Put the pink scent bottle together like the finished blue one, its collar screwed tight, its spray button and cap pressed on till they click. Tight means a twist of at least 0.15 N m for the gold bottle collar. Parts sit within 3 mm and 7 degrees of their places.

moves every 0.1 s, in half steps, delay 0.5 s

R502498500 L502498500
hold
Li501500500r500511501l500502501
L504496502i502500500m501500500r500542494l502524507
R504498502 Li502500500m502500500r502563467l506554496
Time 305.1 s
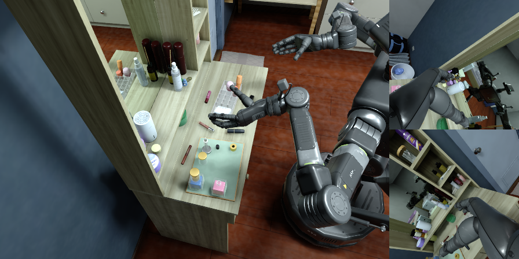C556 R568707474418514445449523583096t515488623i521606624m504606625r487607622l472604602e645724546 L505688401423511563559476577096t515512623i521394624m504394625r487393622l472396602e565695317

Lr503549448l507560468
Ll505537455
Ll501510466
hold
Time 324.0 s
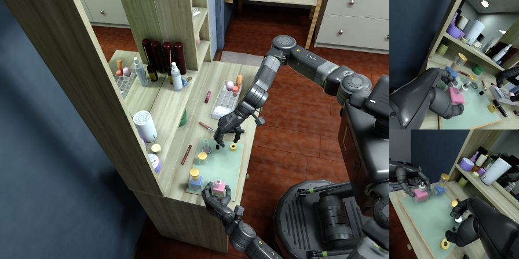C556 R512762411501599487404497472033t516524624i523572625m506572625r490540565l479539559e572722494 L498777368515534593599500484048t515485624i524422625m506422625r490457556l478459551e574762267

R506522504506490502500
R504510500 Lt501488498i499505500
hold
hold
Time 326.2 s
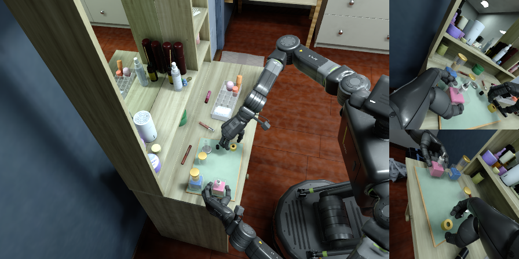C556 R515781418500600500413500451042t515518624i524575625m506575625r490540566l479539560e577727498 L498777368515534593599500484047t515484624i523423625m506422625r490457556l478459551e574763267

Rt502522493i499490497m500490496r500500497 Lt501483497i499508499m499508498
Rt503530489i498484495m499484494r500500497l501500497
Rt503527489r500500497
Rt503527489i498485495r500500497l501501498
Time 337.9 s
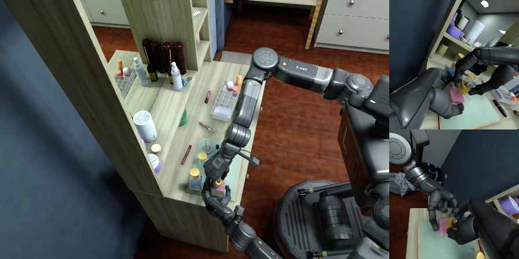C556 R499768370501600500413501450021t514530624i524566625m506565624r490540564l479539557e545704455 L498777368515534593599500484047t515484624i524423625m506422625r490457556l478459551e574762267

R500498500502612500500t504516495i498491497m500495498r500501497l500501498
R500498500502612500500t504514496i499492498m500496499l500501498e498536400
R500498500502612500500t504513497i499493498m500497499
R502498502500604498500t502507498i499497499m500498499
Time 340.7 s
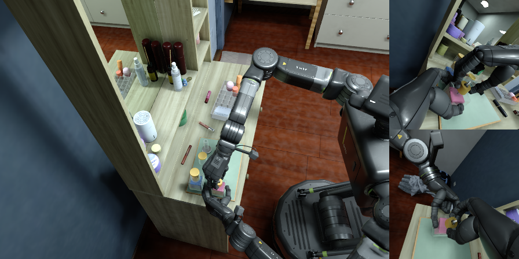C556 R499768370499600500437499422022t515529624i524566625m506565625r490541565l479539559e546708460 L498777368515534593599500484047t516484624i524423625m506422625r490457556l478459551e574762267

R504498500500596500500t503514496l500500498
R502498500500606500500t503515496i498491498m499493498r500501497l500501498
R502498500500610502500t504516496l500501498
R502498500502612502500t504515496m500494498r500501498
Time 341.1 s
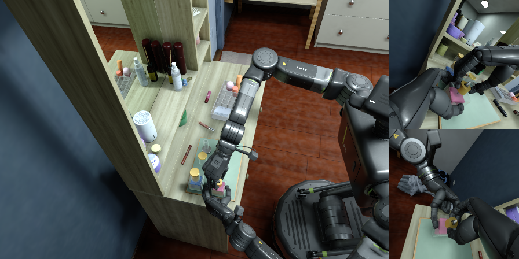C556 R499768370500600500429500430021t514529623i524566625m506565624r491540561l479539555e546706458 L498777368515534593599500484047t516484624i524423625m506422625r490457556l478459551e574762267

R500498500502612500500t503513496i499492497m500496498r499501499l500501499
R500498500502612500500t503511497i499493498m500497499e492502392
R500498500502612500500t503510497i499495498r500501499l500501499
R500498500502612500500m500498499r500501499e502532400
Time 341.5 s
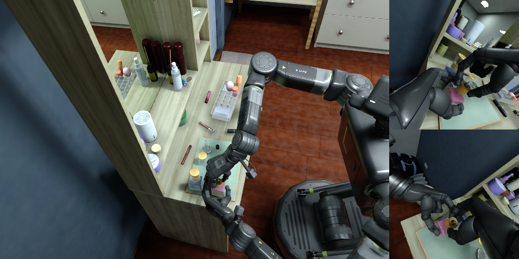C556 R499768370501600499401501489020t514529624i524565626m506564625r490541558l479540553e542706447 L498777368515534593599500484047t515484624i524423625m506422625r490457556l478459551e574762267

R502500500500610498500t503509498i499496499
R502500502500598498500t501504500i500498500m500499500e511524417
R502498502500580500500t500499500i501500500m500499500r500499501l500500501e513500427
R502498502502528500500i500501500m500501500
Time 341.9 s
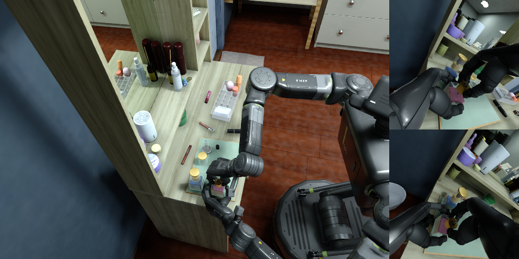C556 R499768369500600499422500563020t514528624i524564625m506564625r490542557l478541551e540707426 L498777367515534593599500484047t516484624i524422625m506422625r490457556l478459551e574762267

R502498502500474500500t501498500i500502500m500501500
R502498504500428500500t501498500i500503500m500502500e490488556
R502496504500404500500t500496500i500505500m500505500
R504498504500392500500t501496500r500500503l501498502
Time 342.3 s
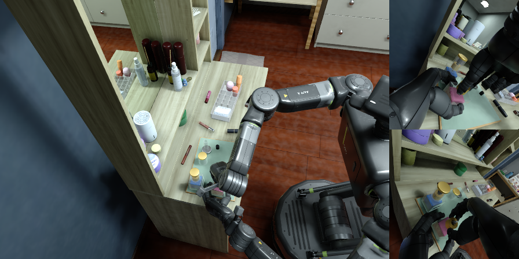C556 R499768369500600500483500599022t513528624i524565626m506565625r490542556l478542551e542711410 L498777367515534593599500484047t516484624i524422625m506421625r490457556l478459551e574762267

R504498504500388500500t501498500i499503500r500499503l500499503
R504498502500390498500l501498505
R502498502500392498500r500499505l500500503
R502498504498392500500r500500505l500500503
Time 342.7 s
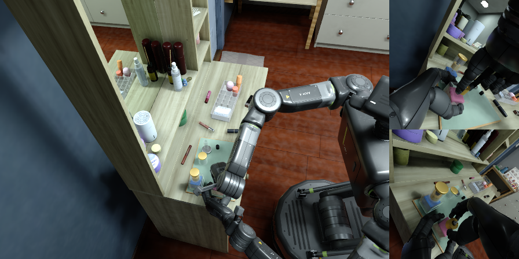C556 R498768369500600500460500592027t514525624i525568625m506567625r490541557l478542552e541708419 L498777367515534593599500484047t515484624i524422625m506421625r490457556l478459551e574762267

R502496504498392500500t500501500i500498500m500499500r500500505l501499503
R502496504498392500500t500504500i500495500m500495500l501499503
R500498504498394500500i500495500e519506567
R500498504498406500500t500504500i500495500m500495500e516498545
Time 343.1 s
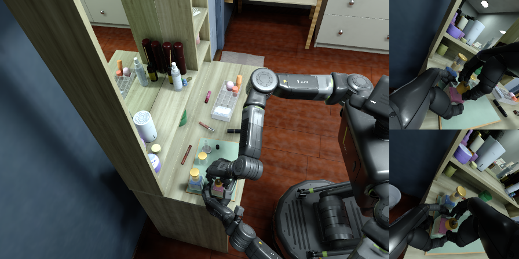C556 R499768369500600501407500536034t514523624i524571625m506571625r490540560l478540556e541703438 L498777367515534593599500484047t515484624i524422625m506421625r490457556l478459551e574762267

R498496502498422500500t500503500i500499499
R500496500498468498500t500503500i500500499m501500500
R502498500498524498500i499496499m500498499
R504498500500568500500t501510498i499491499m500494498r500500498l500500498e491500478
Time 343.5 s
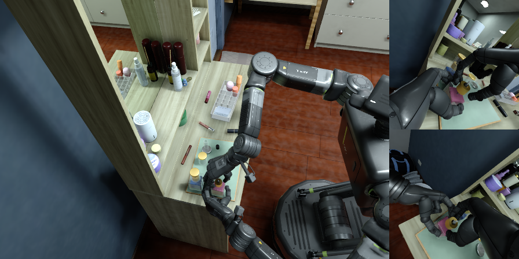C556 R499768369500600501405500470030t515524624i524569626m506569625r490540566l479539559e544704452 L498777368515534593599500484047t515484624i524422625m506421625r490457556l478459551e574762267

R502498500500592500500t502518494i498488497m500489496r500500497
R500500500500604500500t503522492i498488496m500488495r500500497l501500497
R500498500500610500500t503518494i498489497m499490496r500500497
R500498500500612502500t503516495i499491498m499491497r500500497l501501497
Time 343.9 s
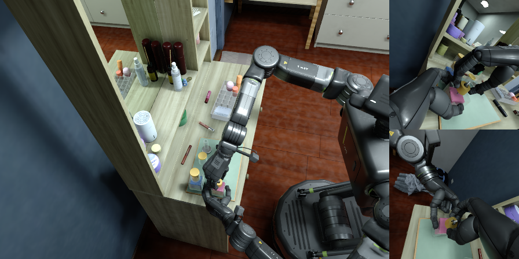C556 R499768370500600501430500429024t515528624i524568625m506566625r490540566l479539560e546703458 L498777368515534593599500484047t515484624i524422625m506422625r490457556l478459551e574762267

R500498500502614502500m500492497r500500497
R500498500502612500500t503515496i499493498m500494498r500500497l500500498
R500498500502612500500t503513496i499494498m500495498r500501497l500500498
R500498500500612500500t503512497i499495498l500500498e498548406
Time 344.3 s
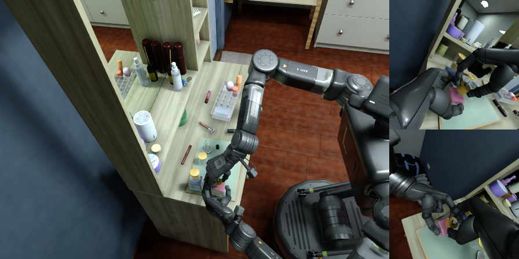C556 R499768369501600500401501485020t514530624i524565625m506564625r490540563l479539557e543703447 L498777368515534593599500484047t515484624i524422625m506422625r490457556l478459551e574762267

R502498500500612500500t503510498i499496499m500496499
R502500502500604498500t501505499i500498500m500498499
R502498502502586498500t500501500i500500501m500499500r500499501l500500501e515510421 Lt502481497i499510499m500510498
R502498502500558500500t500499500i500501500m500501500
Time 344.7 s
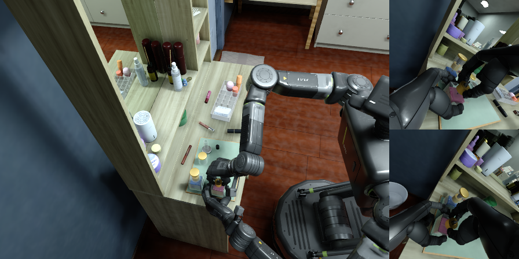C556 R499768369500600499420500560020t514529624i524564625m506564625r490540560l479540554e540705427 L498777368515534593599500484047t515484624i524422625m506421625r490457556l478459551e574762267

R502496502500528500500t501498500i500502500m500501500e507492472
Ri500502499m500502499
Rt501497500i500503500m500503500
Rt501496500i500505500m500505500r500500502l500500502
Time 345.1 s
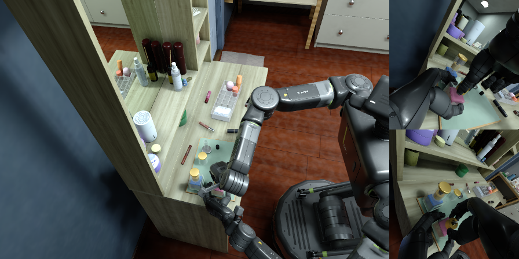C556 R499768369500600500481500598022t513528624i524565625m506565625r490541558l479540553e542712411 L498777367515534593599500484047t516484624i524422625m506421625r490457556l478459551e574762267

R502498502500498500500t501497500l501498503 Lt502482498
R502498502500478500500r500501504
R502498502500450500500r500501504l501499502
R504498504500422500500e489492563
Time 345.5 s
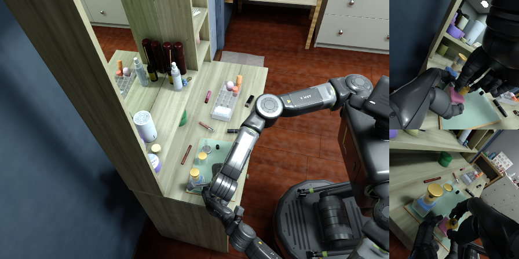C556 R498768369500600500500500600026t514526624i524567625m506567625r491540559l479540553e542711408 L498777367515534593599500484047t516484624i524422626m506421625r490457556l478459551e574762267

R504500504500402500500r499500502l500500501e487498581 Lt501483497i499508499m499508498
R504498502498392500500r499500502l500500501e490498592
R502498502500392500500e496496594 Lt501484497
R502496502500392500500r500500501l500501501
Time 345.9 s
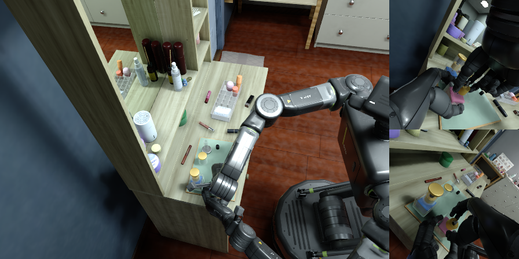C556 R498768369500600500489500599034t514522624i524571625m506571625r491540562l479538556e542709411 L498777367515534593599500484047t516484625i524423626m506422625r490457556l478459551e574762267

R502496502500390500500 Lt501483497m500508498
R504496504498390500500l500501501
R504498504498390500500t500501500i500498500m501499500
R502500504498392498500t500504500i500495500m501495500
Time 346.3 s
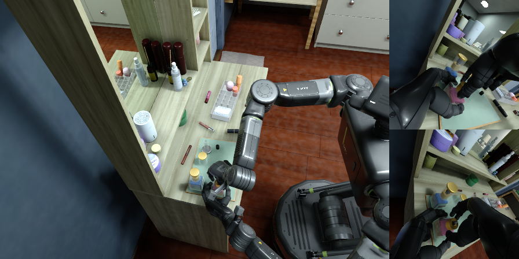C556 R499768369500600500428500569034t515522624i524571625m506571625r490540565l479538558e540708429 L498777367515534593599500484047t516484625i524423626m506422625r490457556l478459551e574762267

R500500504500392498500
R498498502498406500500t500504500i500495500m500495500e516506547
R498496502496420500500t500503500i499499500m499500500
R500496502498468500500t500503500m500501500
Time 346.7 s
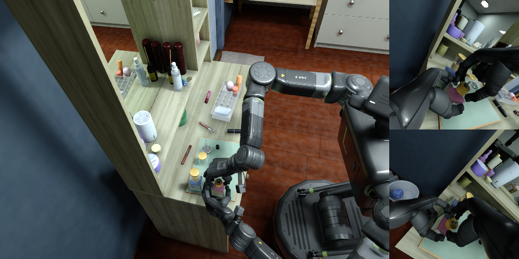C556 R499768369500600500400500499034t515522624i524571625m506571625r490540566l479539559e542707449 L498777368515534593599500484047t516485624i524423626m506422625r490457556l478459551e574762267

R500498502498524500500t501504499i499496499m500497499
R504500500500570500500t501513496i499490497m500492497r500500497l500500498e491504476
R502500500500596500500t503521493i499486496m499488496l501500497 Lt501482497i499509499
R502498498500610500500r500500497
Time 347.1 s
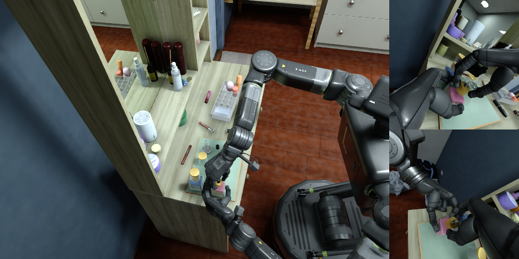C556 R499768369500600501425500433025t515527624i524566626m507566625r490540566l479539559e546708459 L498777368515534593599500484047t516485624i524423626m506422625r490457556l478459551e574762267

R500498498500612500500r500500497l501501497
R500498498500612500500t503519494i498490497m500491497
R500496500502612500500t503517495i498491498m500493498r500500497l500500498
R502498500502612500500t503516496i498492498m500494498r500500497l500500498
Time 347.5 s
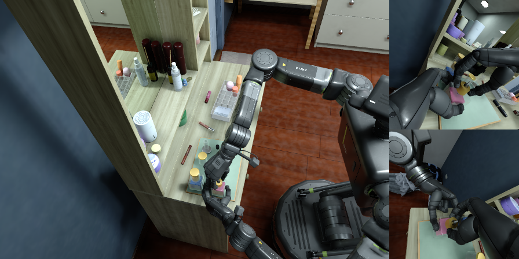C556 R499768370500600500418500443022t515529624i524566625m506565625r490540565l478539559e545708458 L498777368515534593599500484047t516485624i524423626m506422625r490457556l478459551e574762267

R502498498502612500500t504514496i498493498m500494498l500501498
R502498500502612500500t504511497i499494498m500495498r500501497l500501498
R500498500502612500500t503509498i499495499m500496499
R502498500500600500500t501504499i500498499m500498499r500500499e512510413
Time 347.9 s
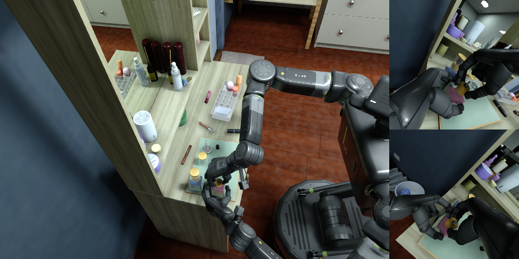C556 R499769369500600499403501526020t514529624i524564625m506564625r490540561l479540555e540708438 L498777368515534593599500484047t515484624i524423626m506422625r490457556l478459551e574762267

R502498500500582500500t499500500i500501500m500501500r500499502l500499501e515492425
R502498500500538500500t500499500
R502496500500488498500t501498500i500501500m500501500r500500501
R504498502500442498500t501498500i500502500m500501500
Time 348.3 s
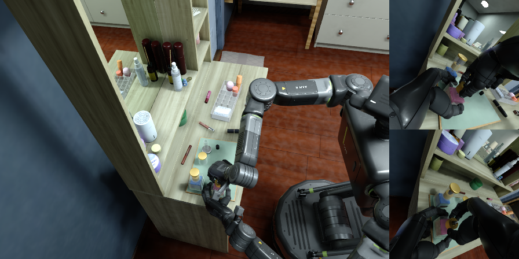C556 R499769369500600500450500587021t514528624i524564625m506564625r490541558l478541552e540713418 L498777367515534593599500484047t515484624i524422626m506422625r490457556l478459551e574762267

R504498504500412500500t502501501i500499500m500499500r500500504l501499504e489484569
R504498504500412500500t502504501i500499500m500499500r500500507l501499507e489498573
R504498502498430500500t501505500
R502498500498458500500t500503499i500499499m500498499
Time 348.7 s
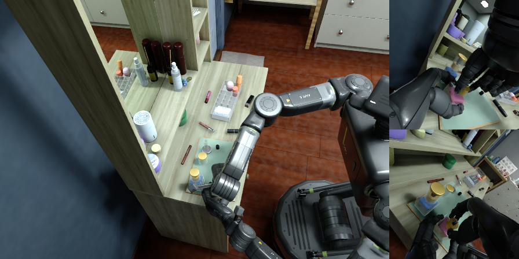C556 R498769369500600500491500600024t513527624i524566625m506567626r490540559l478540553e542711410 L498777367515534593599500484047t515484624i524422626m506422625r490457556l478459551e574762267

R502496502500482500500t501514496i499492498m500493497r500500499l500501499
R502498502500504500500t502525491i498487496m500488495r500500497l500500497
R502496502500522500500t503530488i497484495m500485494l501500497
R502496502500534500500r500500497l501500497
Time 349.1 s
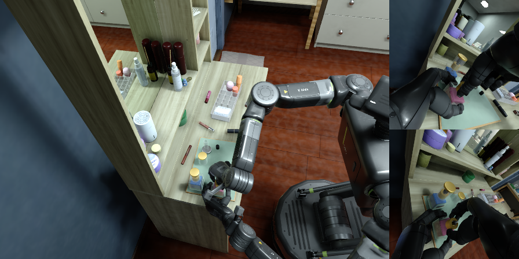C556 R499769369500600500440500580024t515527625i524566626m506566626r490540564l479539558e540709424 L498777368515534593599500484047t515484624i524422626m506422625r490457556l478459551e574762267

R500496502500544500500t502529488r500500497
R500496502500548500500l500500498
R502496502500548500500r500500497l500500498
R502496502500546500500t504528489i498487496l500501498
